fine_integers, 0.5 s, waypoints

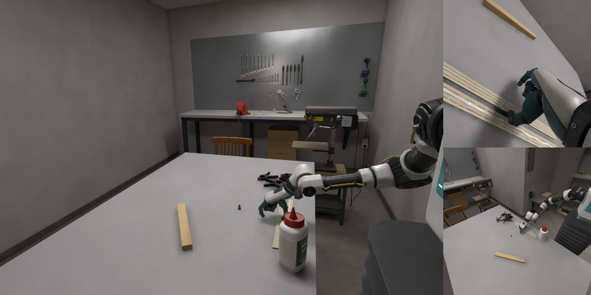R 394 -471 15, 4 -6 -100, 100 4 4, 44, tips 13 6 120, 16 87 120, 6 44 75, -10 40 66, -22 39 60. Camera 277 424 573, 33 -90 -28, -94 -34 -3
39356,-47137,1499,21271,22107,-285,4383,1277,644,11989,1551,8685,12046,598,4369,7452,-979,3995,6631,-2155,3888,5999

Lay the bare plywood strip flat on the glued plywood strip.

42309,-47084,1170,21283,22099,-292,4280,1578,760,11857,1548,8694,12041,600,4368,7421,-988,3998,6646,-2141,3894,5997
